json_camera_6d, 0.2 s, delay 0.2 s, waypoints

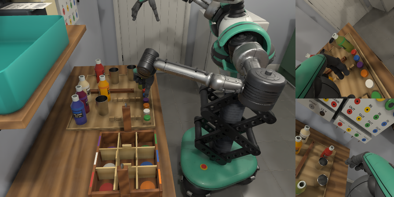R -9 -391 1007, 1 81 58, -99 -9 14, 96, tips 15 -12 123, 21 106 124, 4 106 125, -13 107 122, -28 104 102. L -7 -35 849, -9 76 64, 6 65 -76, 41, tips 15 -19 124, 24 -75 125, 7 -75 125, -10 -40 66, -22 -40 59. Base. Camera 641, 0 -81 -58
{"right": {"position": [-0.009, -0.391, 1.007], "rotation": [-0.167, 0.577, -0.800, -0.986, -0.093, 0.139], "gripper": 0.096, "thumb": [0.015, -0.012, 0.123], "index": [0.021, 0.106, 0.124], "middle": [0.004, 0.106, 0.125], "ring": [-0.013, 0.107, 0.122], "little": [-0.028, 0.104, 0.102]}, "left": {"position": [-0.007, -0.035, 0.849], "rotation": [0.995, 0.030, 0.099, 0.056, 0.647, -0.760], "gripper": 0.041, "thumb": [0.015, -0.019, 0.124], "index": [0.024, -0.075, 0.125], "middle": [0.007, -0.075, 0.125], "ring": [-0.010, -0.040, 0.066], "little": [-0.022, -0.040, 0.059]}, "base": [0.000, 0.000, 0.000]}

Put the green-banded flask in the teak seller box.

{"right": {"position": [-0.009, -0.391, 1.007], "rotation": [-0.167, 0.576, -0.800, -0.986, -0.093, 0.139], "gripper": 0.096, "thumb": [0.015, -0.012, 0.123], "index": [0.021, 0.106, 0.124], "middle": [0.004, 0.106, 0.125], "ring": [-0.013, 0.107, 0.122], "little": [-0.028, 0.104, 0.102]}, "left": {"position": [-0.010, -0.105, 0.924], "rotation": [0.996, 0.011, 0.083, 0.058, 0.633, -0.772], "gripper": 0.052, "thumb": [0.015, -0.014, 0.124], "index": [0.024, -0.081, 0.125], "middle": [0.007, -0.081, 0.125], "ring": [-0.010, -0.040, 0.065], "little": [-0.021, -0.040, 0.060]}, "base": [0.000, 0.000, 0.000]}
